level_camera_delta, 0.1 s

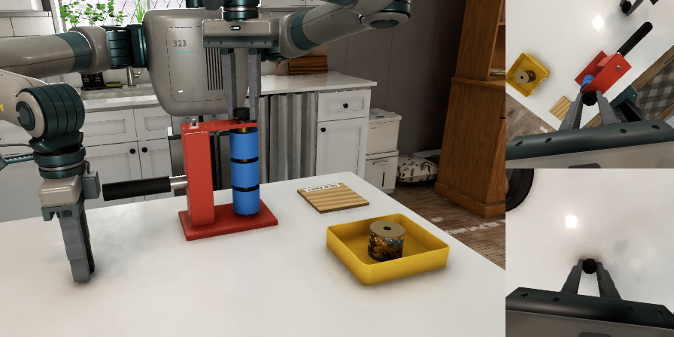R -288 371 550, 0 100 0, -25 0 97, 32. L -22 164 739, 0 100 0, -94 0 34, 32. Base. Camera 388, -1 35 94, 100 2 0

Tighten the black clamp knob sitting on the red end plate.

R500500500500500500490 L501500499500549500468 B500500500
